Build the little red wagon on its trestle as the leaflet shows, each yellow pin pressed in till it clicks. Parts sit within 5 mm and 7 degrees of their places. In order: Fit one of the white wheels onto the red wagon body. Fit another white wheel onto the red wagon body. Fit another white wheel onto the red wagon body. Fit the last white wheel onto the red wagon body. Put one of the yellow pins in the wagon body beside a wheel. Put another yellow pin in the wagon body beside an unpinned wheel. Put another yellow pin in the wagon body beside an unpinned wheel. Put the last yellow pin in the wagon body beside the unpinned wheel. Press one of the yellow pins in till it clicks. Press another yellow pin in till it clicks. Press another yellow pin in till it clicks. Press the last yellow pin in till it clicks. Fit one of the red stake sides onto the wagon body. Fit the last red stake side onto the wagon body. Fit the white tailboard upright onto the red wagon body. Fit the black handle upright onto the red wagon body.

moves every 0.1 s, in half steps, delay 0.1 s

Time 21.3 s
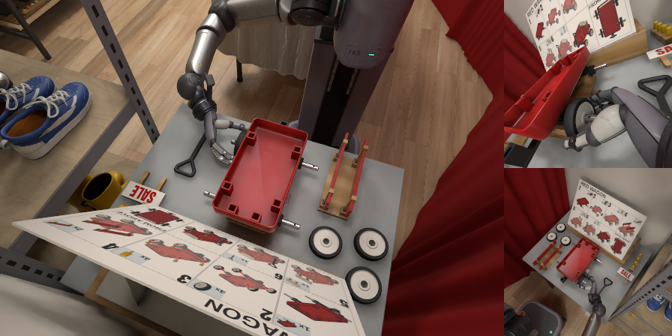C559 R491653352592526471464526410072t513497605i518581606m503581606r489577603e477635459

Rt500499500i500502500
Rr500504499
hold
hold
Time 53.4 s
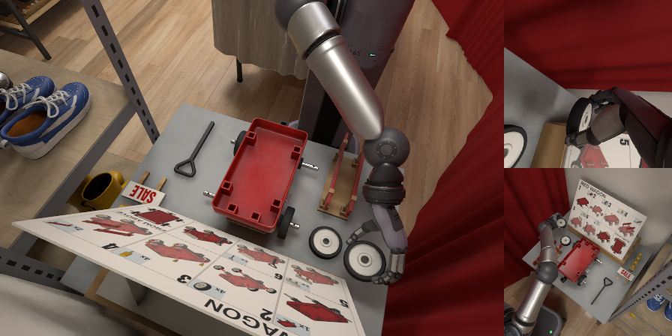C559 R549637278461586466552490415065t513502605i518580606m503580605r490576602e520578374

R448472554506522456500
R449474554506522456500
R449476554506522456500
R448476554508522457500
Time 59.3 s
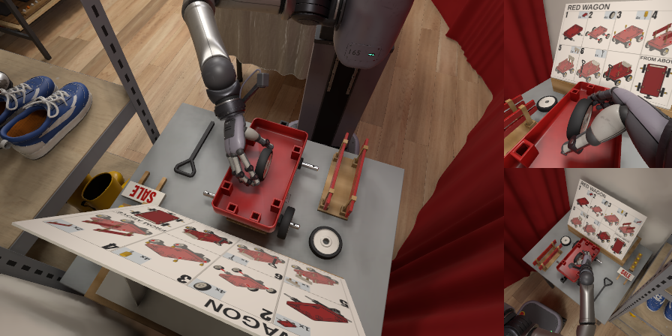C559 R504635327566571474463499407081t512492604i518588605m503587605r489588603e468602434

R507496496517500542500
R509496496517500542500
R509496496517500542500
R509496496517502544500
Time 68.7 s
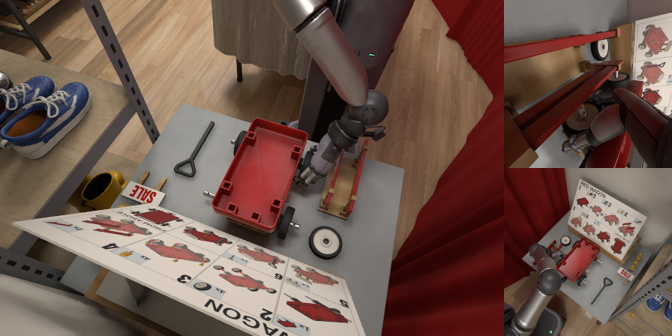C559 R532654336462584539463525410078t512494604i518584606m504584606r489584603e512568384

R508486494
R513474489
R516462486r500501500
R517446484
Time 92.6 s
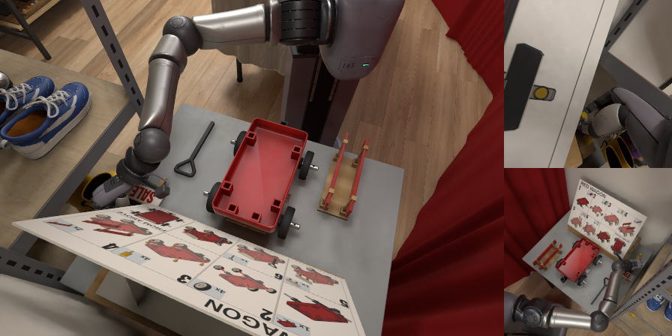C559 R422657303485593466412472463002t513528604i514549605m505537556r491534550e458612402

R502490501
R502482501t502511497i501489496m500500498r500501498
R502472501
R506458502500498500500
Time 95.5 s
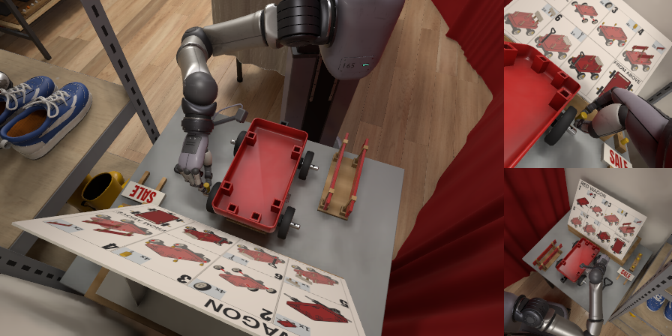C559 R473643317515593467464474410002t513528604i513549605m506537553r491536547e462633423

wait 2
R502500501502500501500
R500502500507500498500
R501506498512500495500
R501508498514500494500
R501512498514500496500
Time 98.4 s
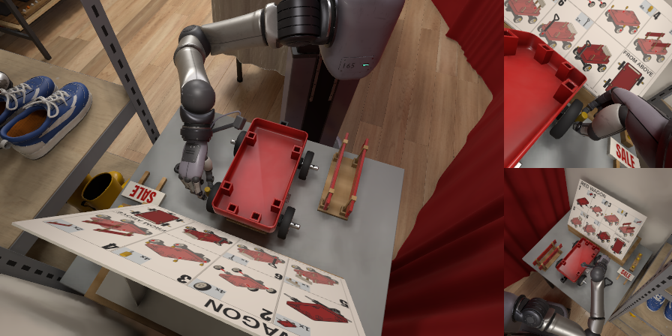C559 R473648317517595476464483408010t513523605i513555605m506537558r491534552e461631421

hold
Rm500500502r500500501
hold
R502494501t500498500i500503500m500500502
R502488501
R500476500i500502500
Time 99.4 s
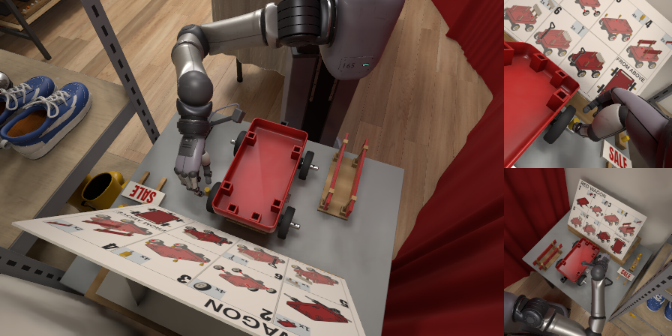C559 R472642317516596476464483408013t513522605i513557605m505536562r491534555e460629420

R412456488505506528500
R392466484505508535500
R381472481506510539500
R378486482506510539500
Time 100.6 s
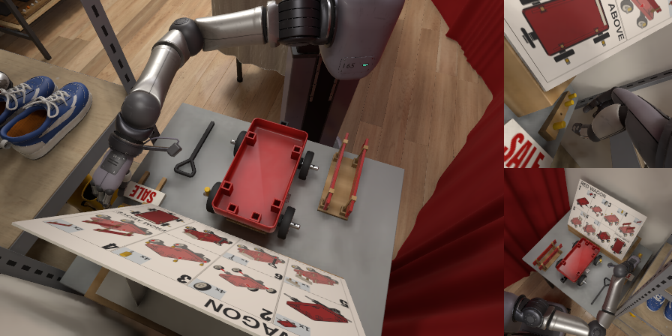C559 R425644311467593484465472411014t513521605i513558605m505536562r491534555e458620412

R500500500
hold
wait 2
R502508501t500501500
R502518501499500502500t500505499i500496499m500500499
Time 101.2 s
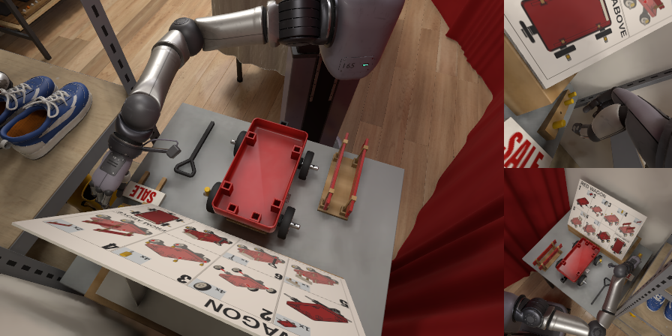C559 R424645311466593484465472411014t513521605i513558605m505536562r491534555e458620412

R502532501t500501500i500498500m501500500
R502540501t500504499i500497499
R501544502t500507498i500494498m500500498r500500498
R502540501t500499500i500501500m499500500r500500501
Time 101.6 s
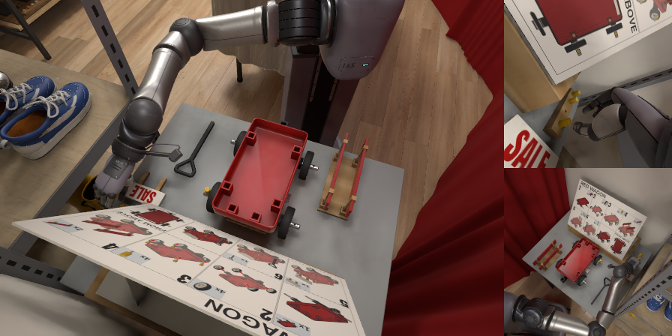C559 R424649311466593484465472411010t513524604i513556605m506536562r491534555e458620413

R502532501t500496501r500500501
R502522501
R502512501m500500501
hold
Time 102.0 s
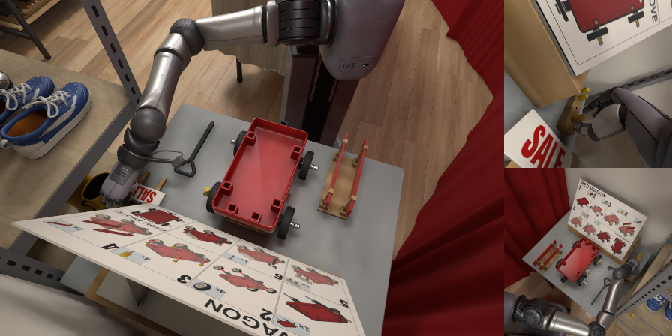C559 R424655311466593484465472411011t513523604i513556605m505536562r491534556e458621413

hold
Rt500505500i499498500
Ri500497500
Rt500505500
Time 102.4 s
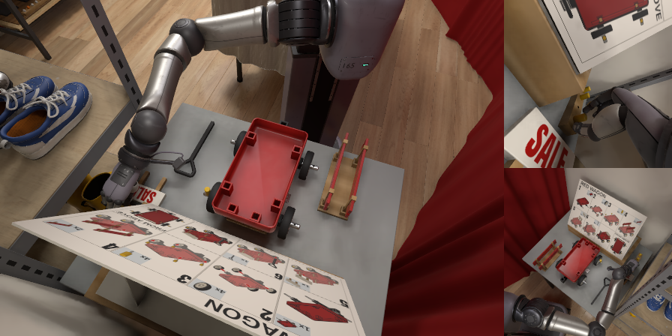C559 R424656311466593484465472411010t513523605i513556605m505536563r491534556e458621413

Rt500505500i500497500
Rt500504500i500497500
Rt500504500i500497500
Rt500502499i500499500
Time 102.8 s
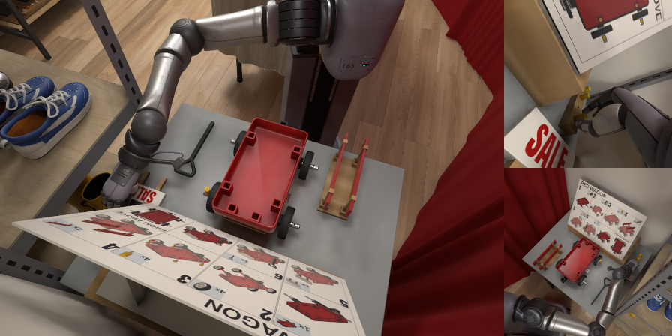C559 R424656311466593484465472411003t513529605i513553605m505536563r491534556e458621413

Rt500506498i500495499m500500499r500500499
Rt501510496i501491497m500500497r500500497
Rt501511496i502490496
Ri502489497m500500497r500500498
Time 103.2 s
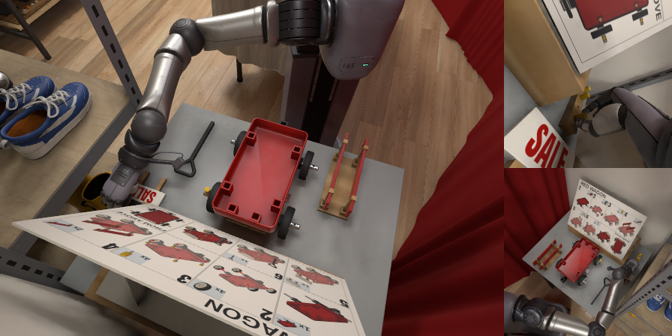C559 R424656311466593484465472411001t513530604i513552605m505536561r491534554e458621413

Rm500500497r500500498
Ri501490497r500500498
Rm500500497r500500498
hold
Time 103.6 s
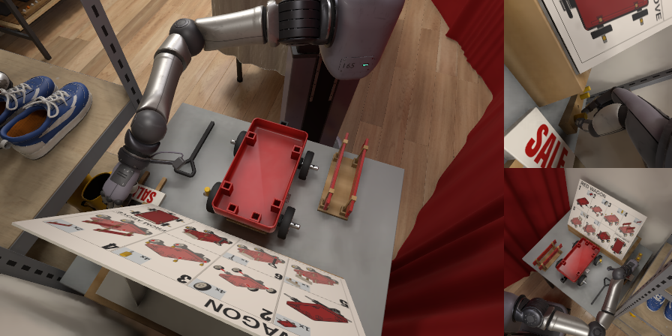C559 R424656311466593484465472411001t513531604i513552605m505536558r491534551e458621413

Rt501511497m500500497r500501498
hold
R502496501
R502490501m500501498r500501498
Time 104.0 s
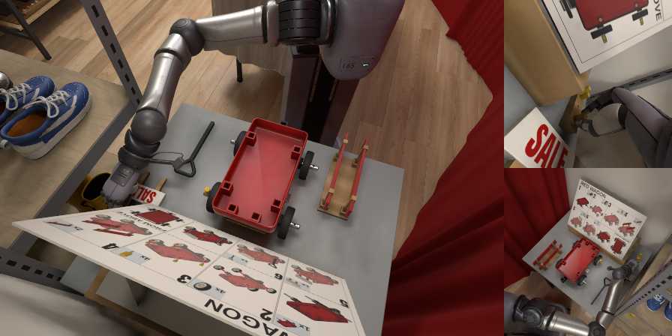C559 R424656311466593484465472411001t513530604i513551605m505537554r491535549e458621413

R502480501
R502470501
R506454500
R513438497
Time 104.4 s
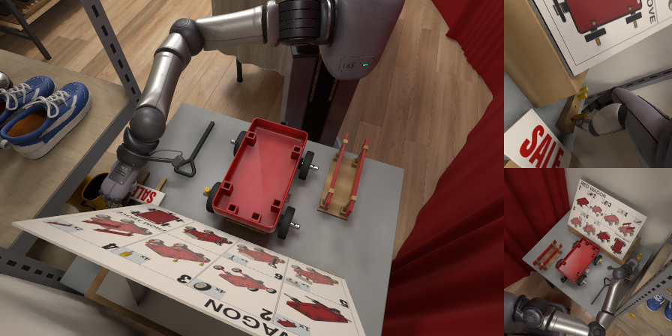C559 R424654311466593484465472411001t513530605i513551605m505537553r491536547e458621413

R528420495
R545404494
R562394493
R575390492
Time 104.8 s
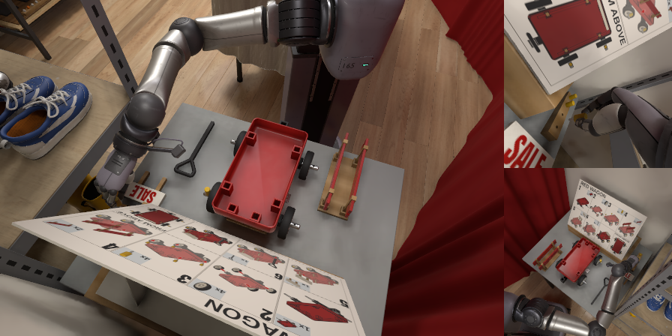C559 R428642310466593484465472411001t513530605i513551605m505537553r491536547e458620412

R590404490
R605428488
R620456488
R631478485
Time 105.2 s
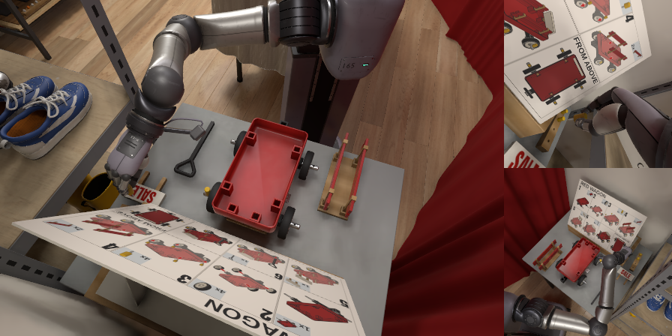C559 R442626309466593484465472411001t513530605i513551605m505537553r491536547e457615408

R639492485502500501500
R642498484
R642500484
R642502484
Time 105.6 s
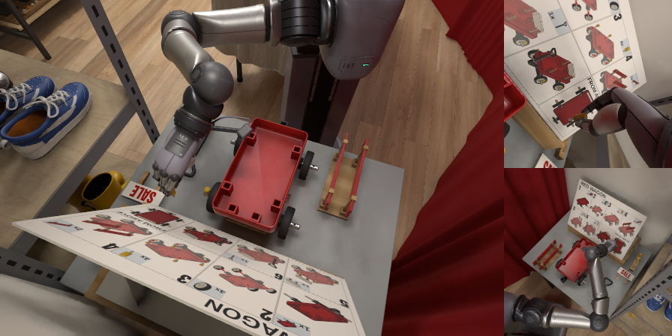C559 R464623306465592484465472411001t513530605i513551605m505537553r491536547e458608401

R642502484
R642502484
R642502484502500501500
R642502484
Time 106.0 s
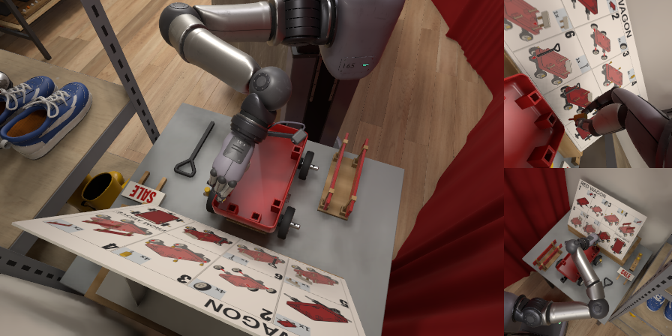C559 R488623303465592485465472411001t513530605i513551605m505537553r491536547e462597389

R637508484
R629520486500498500500
R607542488500498500500
R579564493
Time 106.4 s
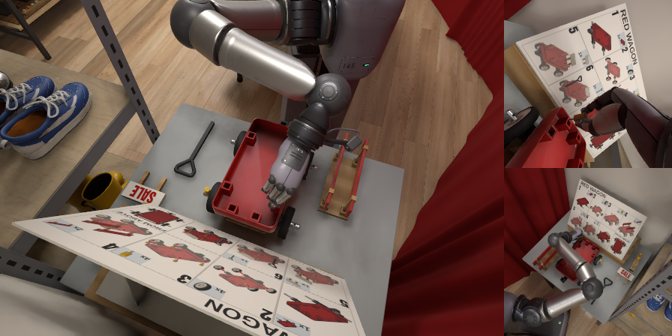C559 R511625301465592485465472410001t513530605i513551605m505537553r491536547e474585374

R549578495
R525576499
R510564501
R504544501
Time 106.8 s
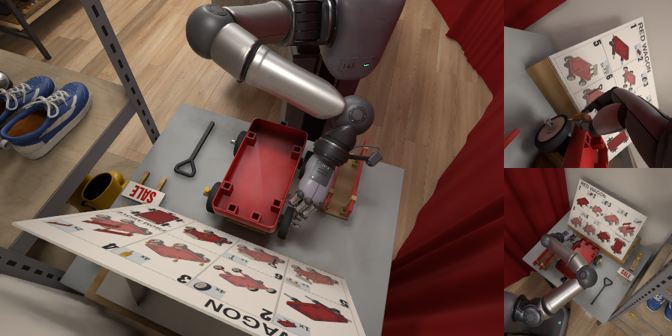C559 R521637299465592485465473410001t513530605i513551605m505537553r491536547e481585365

R502526501
R502512501
hold
hold
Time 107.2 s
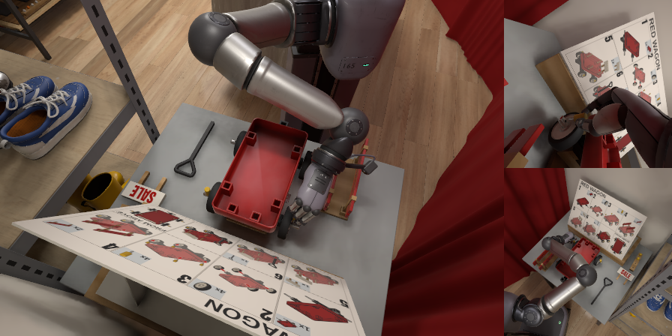C559 R521643299465592485466472410001t513530605i513551605m505538553r491536547e482587364

hold
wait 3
R500498500506502493500
R498500499512502487500
R497502497512502487500
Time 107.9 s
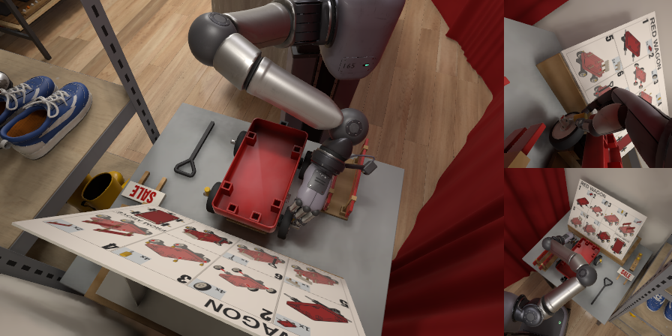C559 R521643299465593486465473410001t513530605i513551605m505537553r491536547e481587364

R498506499
R500510500503500497500
R502512501e496512499
R502512501
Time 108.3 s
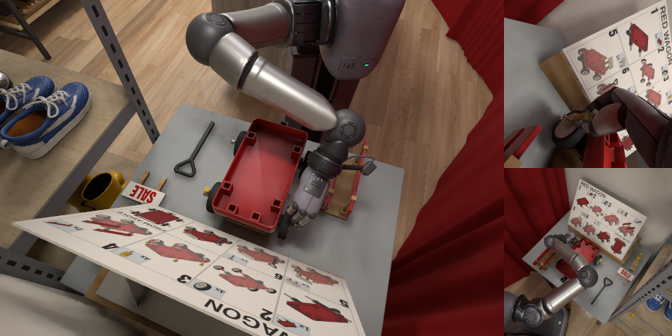C559 R521644299471595491463480409001t513530605i513551605m505537553r491536547e480588364

R501512502
R501510502
R502510501
R502506501
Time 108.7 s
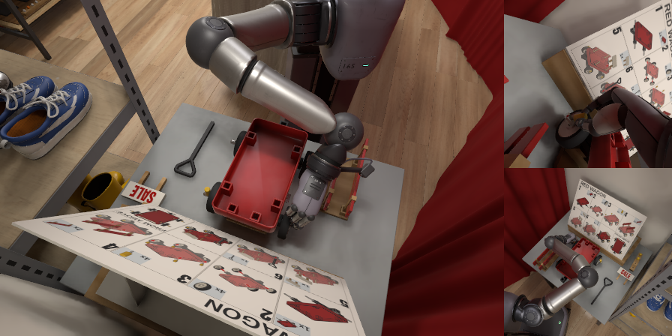C559 R521646299471595491463481409001t513530605i513551605m505537553r491536547e480590364

hold
hold
hold
hold
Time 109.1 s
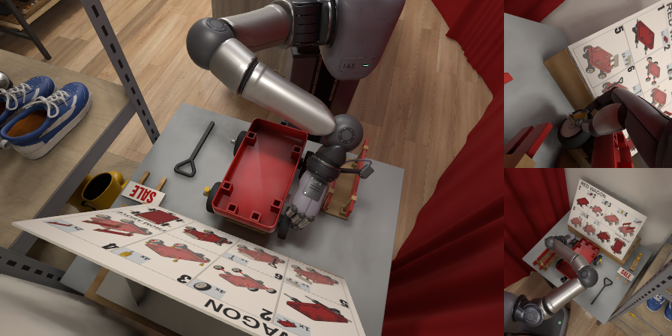C559 R521647299471595491463481409001t513530605i513551605m505537553r491536547e480590364

hold
hold
R501500502
hold
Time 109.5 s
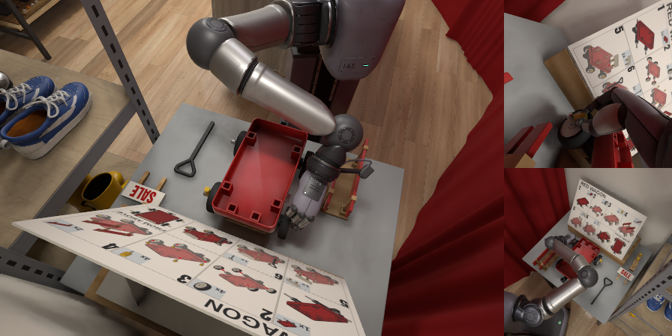C559 R521647299471595491463481409001t513530605i513551605m505537553r491536547e480590364

hold
Rt501509497i501493498
Rt500503499i500498499
Rt500499500i500501500
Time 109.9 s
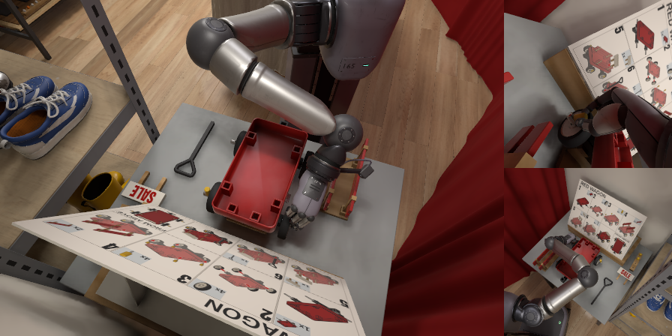C559 R521647299471595491463481409002t513530605i513552605m505537553r491536547e480590364

Rt500498500i500502500
Rt500496500i500503500
hold
Rt500496500i500501500m500500501r500500501
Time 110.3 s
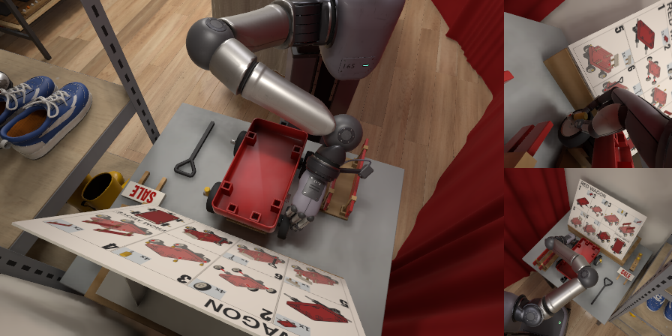C559 R521648299471595491463481409006t513527605i513555605m505537553r491536547e480590364

R502498501t500497500i500499500m500499505r500499504
Ri500499500m500500506r500499504
Rm500500506r500499505
Rm500500504r500499504
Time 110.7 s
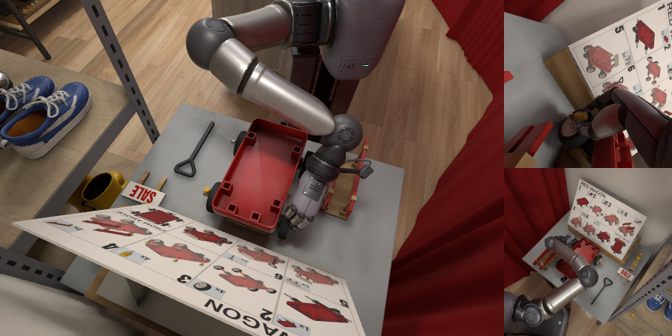C559 R521648299471595491463481409009t513524605i513555605m505537557r491535551e480590364

Rm500499503r500499503
Rm500500502r500500502
Rm500500502
hold
R502494501t500497500i500503500
R502488501
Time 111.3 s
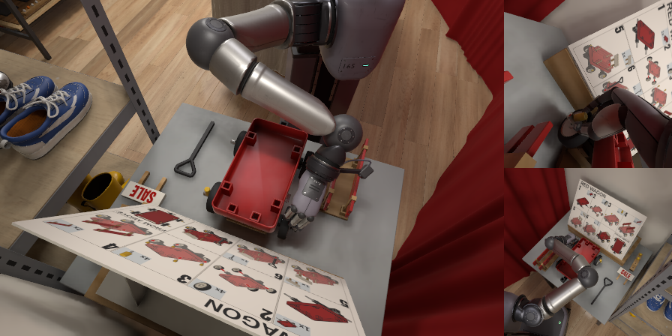C559 R521647299471595491463481409009t513524605i513555605m505536562r491534555e480590364

R502476501
R501462502
R496444501
R485428500
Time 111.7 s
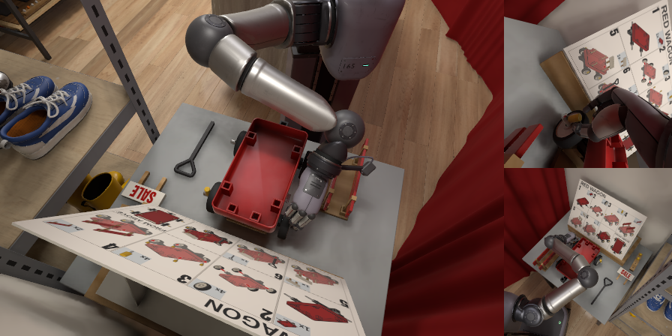C559 R521643299471595491463481409013t512521605i513557605m505536562r491534555e480589365

R465420500497502497500
R440420500495504495500
R415426501494504492500
R394436499494506492500
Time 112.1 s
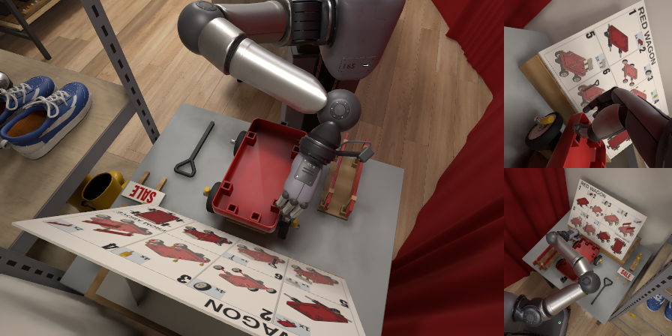C559 R514631299473596490462480410013t512521605i513557605m505536562r491534555e476586370

R382446498492506492500
R378450497492506492500
R376452498492506492500
R376452498490506491500
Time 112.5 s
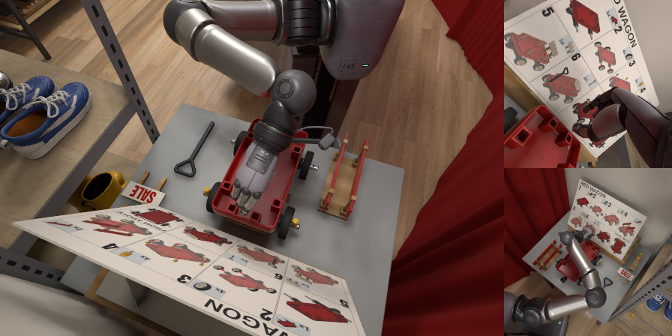C559 R494621298478597487458478412013t512521605i513557605m505536562r491534555e467590382

R376452498490506493500
R376450498490506493500
R376450498492506492500
R376452498492506492500
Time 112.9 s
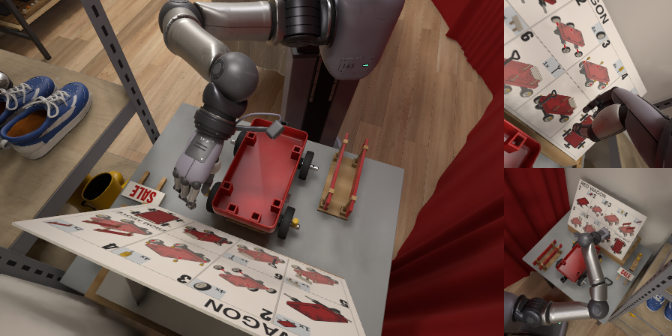C559 R473613298482597482454476415013t512521605i513557605m505536562r491534555e462596391

R376452498492506492500
R376452496490506491500
R376460498490506491500
R378474499490506491500
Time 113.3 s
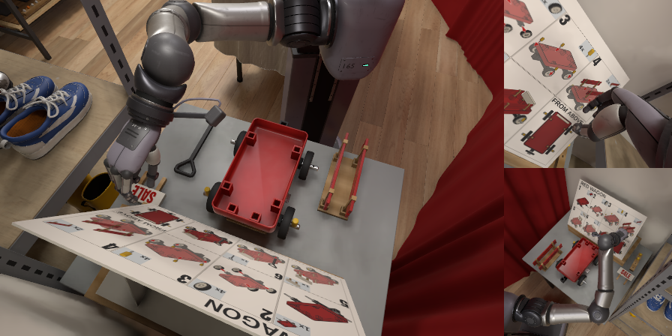C559 R452605297488597478449475417013t512521605i513557605m505536562r491534555e460599395

R388500498491506493500
R403534498493506496500
R423572499495506496500
R442600500495504496500
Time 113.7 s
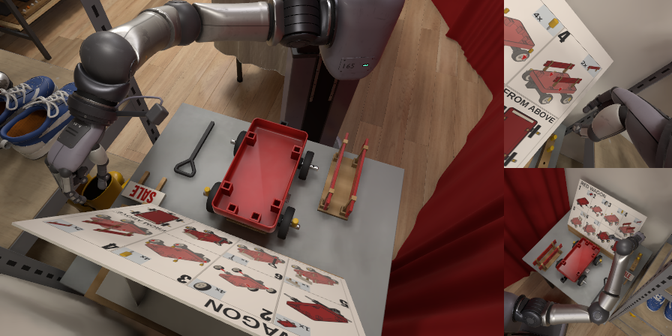C559 R434607296491596474446473420013t512521605i513557605m505536562r491534555e460599395

R454616500
R459624499497502497500
R463622500497502497500
R465618500497502497500
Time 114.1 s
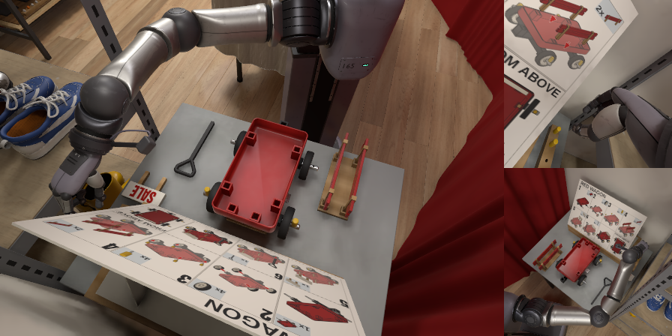C559 R425626296493596472444473422013t512521605i513557605m505536562r491534555e459605398

R468602502
R477576502
R485548502498502499500
hold
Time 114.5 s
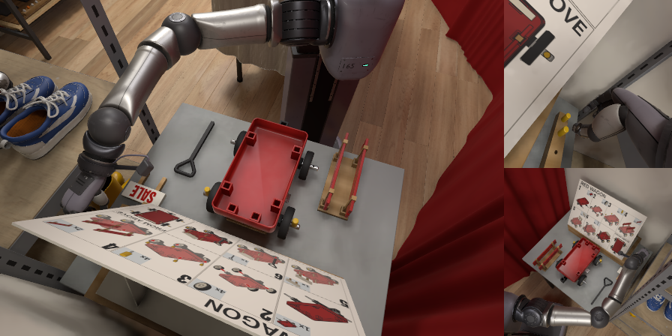C559 R420643296494596471443473422013t512521605i513557605m505536562r491534555e458608399

hold
R502500501500500500500
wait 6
R504496499
hold
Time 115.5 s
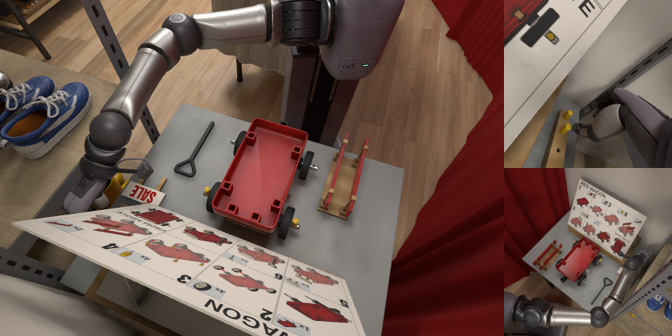C559 R419645296494595471443473423013t512521605i513557605m505536562r491534555e458609398

hold
R502498501
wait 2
R502508501t500504499i500499500
R502518501t501508498i501495499m500500499r500500499
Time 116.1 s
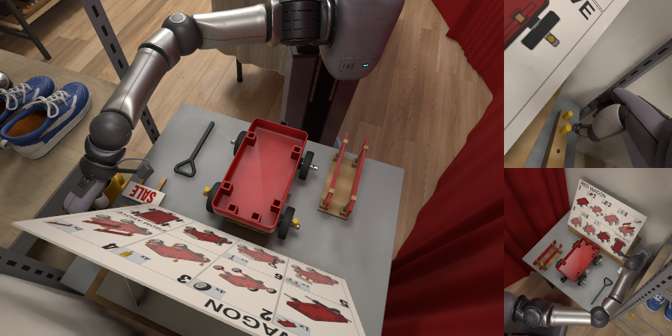C559 R419645296494595471443473423013t512521605i513557605m505536562r491534555e458608398

R502530501499500502500t500503500i500499500m500501500r500499500
R500540500498500501500t500504499i500497499m500500499r500500499
R502542499t500496501i499502501m500500501r500500501
R502540501t500496501
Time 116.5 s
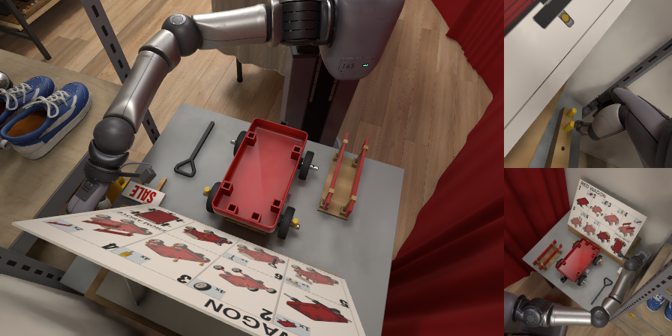C559 R419649295493595470443472423007t513526604i513555605m505537562r491534555e458609398

R502530501
R502522501
hold
hold
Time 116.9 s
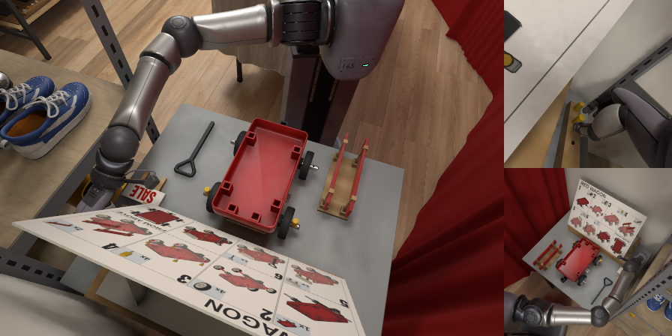C559 R419655295493595470443471423011t513523605i513557606m505536563r491534556e458609397

hold
Rt500505500i500495500
Rt500506500i500494500
Rt500506500i501494500
